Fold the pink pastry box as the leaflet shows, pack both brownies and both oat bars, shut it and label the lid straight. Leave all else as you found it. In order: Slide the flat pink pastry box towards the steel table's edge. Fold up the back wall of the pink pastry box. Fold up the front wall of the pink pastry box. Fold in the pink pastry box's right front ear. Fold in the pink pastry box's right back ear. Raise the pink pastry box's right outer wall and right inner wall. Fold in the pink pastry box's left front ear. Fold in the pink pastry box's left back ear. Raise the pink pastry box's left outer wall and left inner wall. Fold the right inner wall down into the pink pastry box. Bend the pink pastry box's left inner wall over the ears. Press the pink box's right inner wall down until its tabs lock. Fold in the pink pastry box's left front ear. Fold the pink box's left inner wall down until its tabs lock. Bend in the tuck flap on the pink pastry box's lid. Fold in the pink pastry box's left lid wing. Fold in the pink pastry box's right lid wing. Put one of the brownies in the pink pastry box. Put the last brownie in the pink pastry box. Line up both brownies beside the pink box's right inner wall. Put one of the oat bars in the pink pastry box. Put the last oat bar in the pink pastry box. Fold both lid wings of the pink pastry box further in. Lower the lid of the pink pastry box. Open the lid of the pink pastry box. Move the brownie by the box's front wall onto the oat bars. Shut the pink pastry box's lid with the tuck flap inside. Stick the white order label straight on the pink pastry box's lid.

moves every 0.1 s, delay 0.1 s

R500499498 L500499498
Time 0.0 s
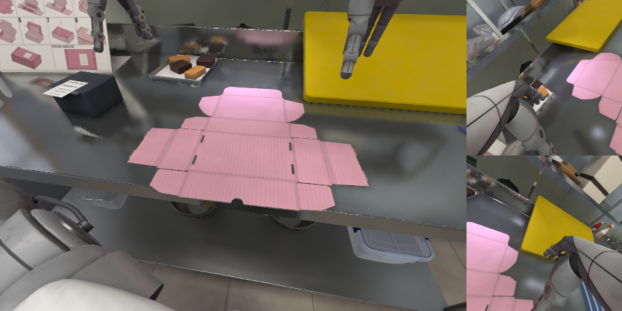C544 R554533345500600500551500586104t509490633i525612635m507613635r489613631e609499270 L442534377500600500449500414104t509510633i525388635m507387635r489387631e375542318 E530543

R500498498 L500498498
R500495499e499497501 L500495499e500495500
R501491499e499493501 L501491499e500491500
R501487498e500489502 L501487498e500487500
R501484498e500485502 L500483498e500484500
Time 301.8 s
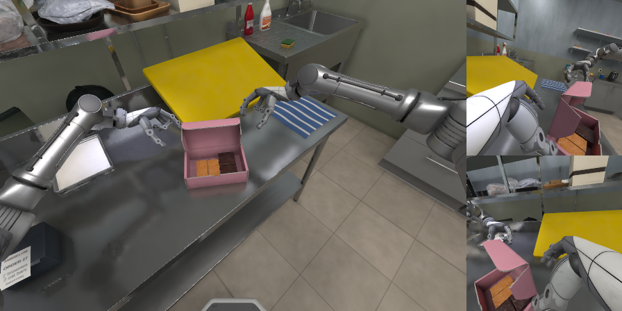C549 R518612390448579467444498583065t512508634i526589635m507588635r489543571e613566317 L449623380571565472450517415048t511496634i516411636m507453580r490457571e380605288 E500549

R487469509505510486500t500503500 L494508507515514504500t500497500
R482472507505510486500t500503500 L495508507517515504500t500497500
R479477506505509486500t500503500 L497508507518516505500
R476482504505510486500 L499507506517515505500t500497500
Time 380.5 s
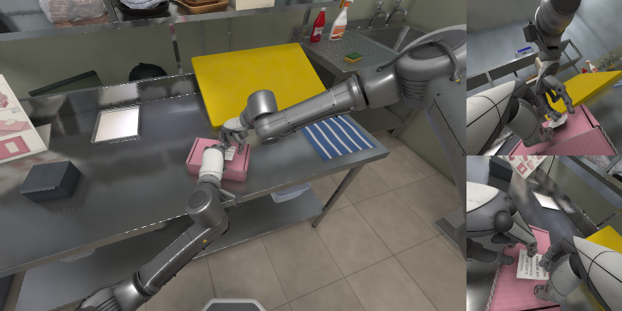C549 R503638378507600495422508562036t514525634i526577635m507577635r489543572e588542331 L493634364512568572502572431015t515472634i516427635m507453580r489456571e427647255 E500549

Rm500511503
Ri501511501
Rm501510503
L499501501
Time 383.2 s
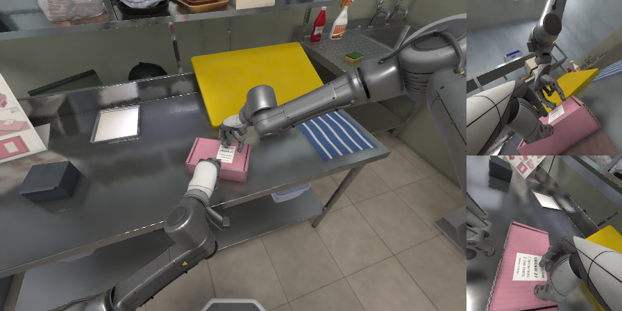C549 R503636378508599494422510562036t514525634i526577635m507577635r489543572e587539330 L490634348513574566486567427008t516467635i517432636m507453581r489457572e414645246 E500549

R498501505503500504500t502509500i500490500m500490500 L501533501e500501490
R498501505504500504500t502511500i500489500m500489500 L501531503e502501492
R498502505504500505500t502509500i500495500m500494500 L501522505
R497501505504500505500t500503500i500495500m500495500 L502512506
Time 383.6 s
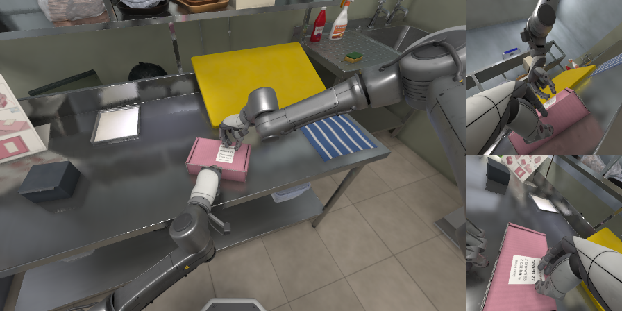C549 R502637380503600497422504563016t516534634i526566636m507566636r489543572e589543330 L490646349513574566486567427008t516467635i517432636m507453581r489457572e414645243 E500549

R497502504503500504500t500503500 L501504505
R497501505503500504500t500503499i500497499m500497499r500500499
R497501505504500505500t500501500i500499500m500499500r501500500
R497501504504500504500t500501500
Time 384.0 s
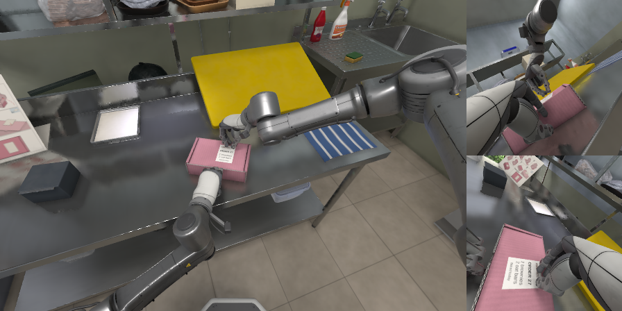C549 R500638383497600503422496563004t517540634i526561635m507561635r489543571e593551329 L490649351513574565486567427008t516467635i517432636m507453581r489457572e415646243 E500549

R499505499502500502500m500501500
R498507495
R496505492r499500500
R494506490499500499500t500499501 L500500499
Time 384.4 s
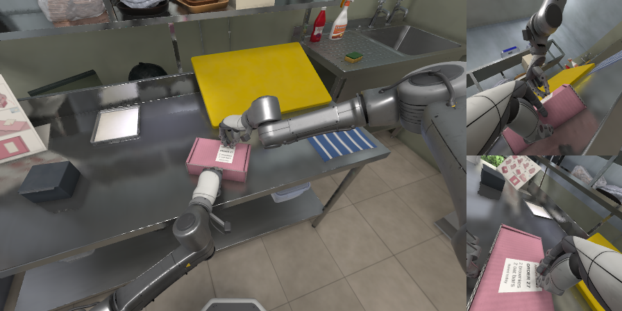C549 R499639383494600505422492562004t517541634i526561636m507561635r490543571e594555328 L490649351513574565486567427008t516467635i517432636m507453581r489457572e415646244 E500549

R493505490t499497501
R492505490
R493505491t499496501
hold
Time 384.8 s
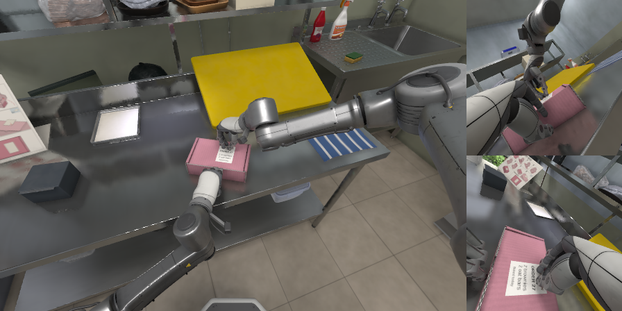C549 R497639381495600505422493562005t517540634i526561636m507561635r489543571e593556329 L490650351513574565486567427008t516467635i517432636m507453581r489457572e415646244 E500549

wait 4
L500499499
hold
hold
L499499499
hold
hold
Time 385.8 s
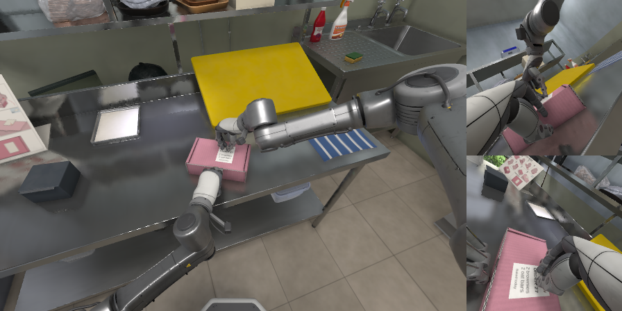C549 R496639380495600505422493562005t517540634i526561636m507561635r489543571e593556329 L490649351513574565486567427008t516467635i517432636m507453581r489457572e415646244 E500549

R500506491e502506499
R502506485e508508496
R503505481e509508496
R502505481t499494502
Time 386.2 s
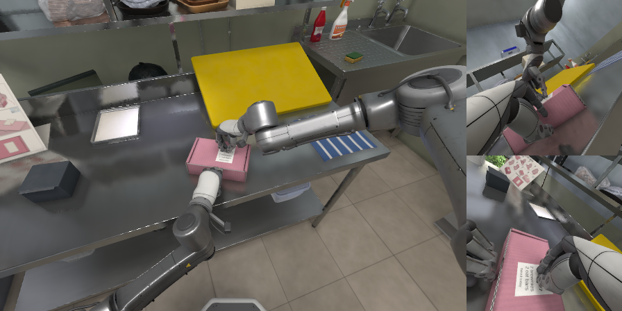C549 R497639377495600505422493562001t517544633i526561636m507561635r489543571e595557328 L491650351513574565486567427008t516467635i517432636m507453581r489457572e415646243 E500549

R499505481t499493502
R495504482t498491503
R493504483
R492505484t498491502
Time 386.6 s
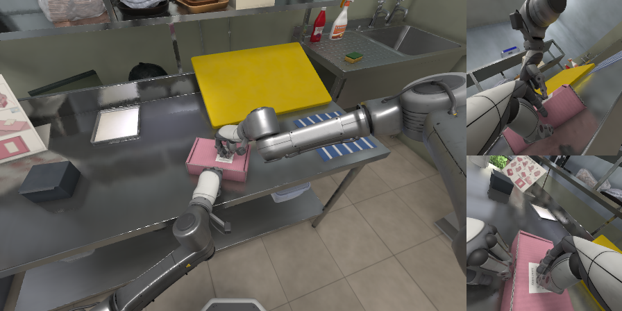C549 R495639371495600505422493563003t517542634i526561636m507561635r489543571e597559327 L490649351513574565486567427008t516467635i517432636m507453581r489457572e415646244 E500549

R494505489t498491502
hold
hold
Rt499493501
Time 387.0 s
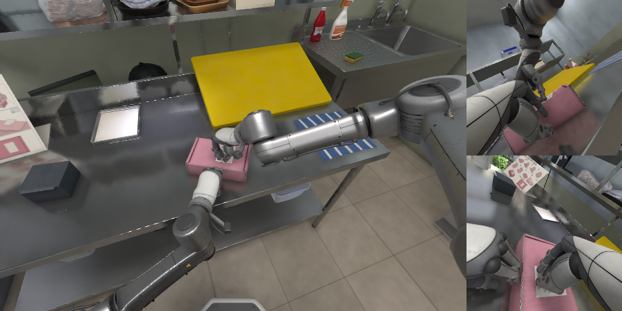C549 R494639368495600505422493562006t517539635i526561636m507561635r489543571e596560327 L490649351513574565486567427008t516467635i517432636m507453581r489457572e415646244 E500549

R501503497t499492501i500501500m500501500 L500498497
R502490497t498489500i500504499m500504500 L497493487t499504500i499496500
R506475497t497484500i500508500m500508500 L491487479t499507500i500492500
R519469496501501501500t499490499i500510500m500510500 L480481485498501501500t499510500i500490500e476492498
R534475493501502501500i500511500m500511500 L470478498496503502500t499509500i500491500
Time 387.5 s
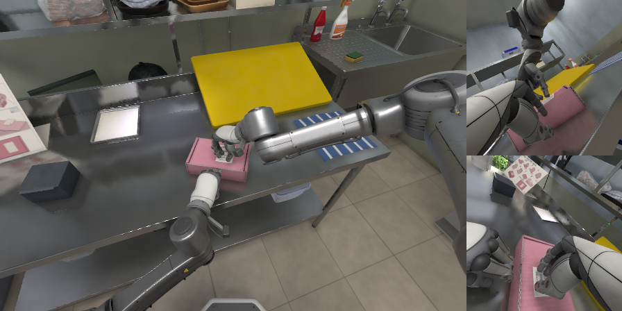C549 R495635367495600504422493563020t515529635i526565635m507566635r489543571e598556326 L489647346513575565486567427014t515471635i516428636m507453581r489457572e413645240 E500549

R544481493501502501500t499496499i500510500m500510500e539481481 L463475508495504502500
R548484494501502501500t499496500i500509500m500508500e541480477 L461474512494504501500
R549484493501502501500i500505500m500505500 L459474512494503501500
R549483492501502501500 L459474511495503502500
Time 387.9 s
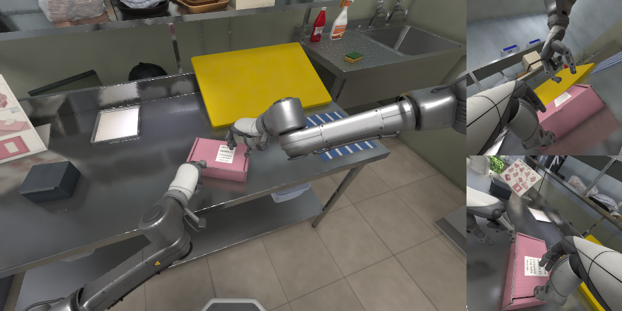C549 R511626365493600507424490565041t514522634i526579635m507579635r489543571e613549319 L475638348515579559481561423026t514479635i516420636m507453581r489457572e396638246 E500549

R549483492501502501500 L459474511495504502500
R546484493500502501500 L459474512494504502500e451455520
R529490496 L459474512494503502500e453450518
R511496498 L462476511495503502500e459450512
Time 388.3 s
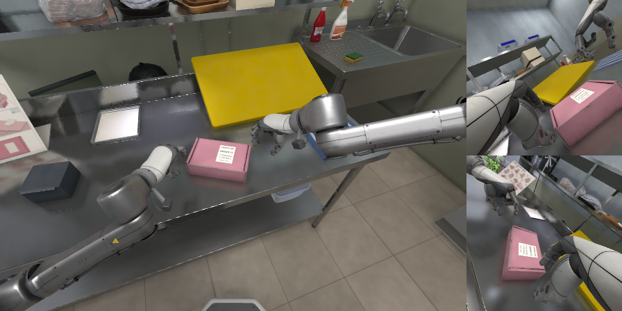C549 R530620362491599509426488567044t514520634i526581635m507581635r489543571e629542306 L458628353516584552475554420027t514479635i516419636m507453581r489457572e377622254 E500549

R500500499500500500500 L475484507497502501500
R499500499 L490493502
hold
hold
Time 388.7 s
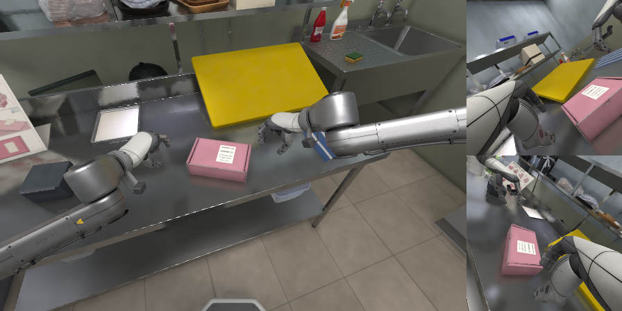C549 R533619362491599509427488567044t514520634i526581635m507581635r489543571e631541303 L448621356516587547472550418027t514479635i516419636m507453581r489457572e366608257 E500549

hold
L500500499
hold
R500500500 L500501499
